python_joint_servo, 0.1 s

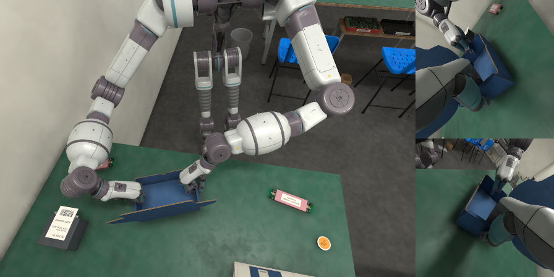R joints 34 45 -4 85 83 -89 -90, 637 -465 52, 20 0 -98, 3 100 0, 0, tips 22 49 152, 24 73 154, 9 55 79. L joints 81 16 -92 97 41 -49 2, 625 -222 44, 36 6 -93, -13 99 1, 4, tips 20 -39 153, 25 -68 153, 8 -58 76. Torso joints 516. Base. Camera 897 -194 930, -50 6 -86, 15 99 -2
right.servo_j([0.602, 0.793, -0.066, 1.490, 1.441, -1.556, -1.563])
right.gripper.move(0.000)
right.move_thumb(0.022, 0.049, 0.152)
right.move_index(0.024, 0.073, 0.154)
right.move_middle(0.009, 0.055, 0.079)
left.servo_j([1.421, 0.284, -1.600, 1.696, 0.719, -0.849, 0.036])
left.gripper.move(0.004)
left.move_thumb(0.020, -0.039, 0.153)
left.move_index(0.025, -0.068, 0.153)
left.move_middle(0.008, -0.058, 0.076)
torso.move(0.516)
base.move(0.000, 0.000, 0.000)

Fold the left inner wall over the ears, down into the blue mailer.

right.servo_j([0.606, 0.794, -0.068, 1.487, 1.439, -1.557, -1.565])
right.move_thumb(0.024, 0.058, 0.149)
right.move_index(0.025, 0.064, 0.151)
left.servo_j([1.403, 0.293, -1.604, 1.697, 0.685, -0.832, 0.043])
left.gripper.move(0.007)
left.move_thumb(0.021, -0.035, 0.153)
left.move_index(0.024, -0.074, 0.153)
left.move_middle(0.008, -0.058, 0.079)
torso.move(0.515)
